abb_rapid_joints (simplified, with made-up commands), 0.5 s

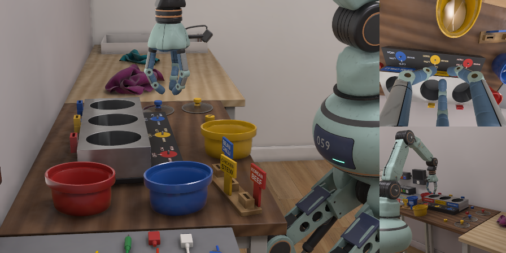R joints 13 16 103 4 50 -63, 445 -101 165, 0 1 -100, 66 75 0, 24, tips 0 -22 147, 16 9 146, -16 9 146. Torso joints 152. Base. Camera 921 947 456, -43 -85 -32, -89 45 0
MoveAbsJ [12.8,15.9,102.9,3.6,50.3,-63.3], v10, fine, tool0;
g_MoveTo 23.9;
Set_thumb [0.0,-22.3,146.9];
Set_index [16.5,9.2,146.3];
Set_middle [-16.4,8.9,146.4];
Set_torso [151.8];
Set_base [0.0,0.0,0.0];

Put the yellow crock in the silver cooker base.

MoveAbsJ [9.2,9.0,124.0,3.7,35.9,-27.5], v300, fine, tool0;
g_MoveTo 138.7;
Set_thumb [0.0,-77.5,146.3];
Set_index [67.0,38.5,146.2];
Set_middle [-67.3,38.9,146.3];
